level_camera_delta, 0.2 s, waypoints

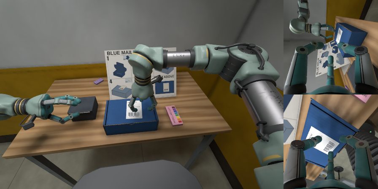R 3 413 383, -1 100 9, 10 9 -99, 54, tips 0 -35 146, 30 18 147, -30 18 147. L -259 355 324, 97 17 16, -4 81 -59, 44, tips 0 30 147, 26 -15 146, -26 -15 146. Base. Camera 1322, 0 67 74, 100 0 0

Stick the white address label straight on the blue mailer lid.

R570480506495507500505t500497500i503501500m497501500 L500500500500500500499t500500500i500500500m500500500 B500500500
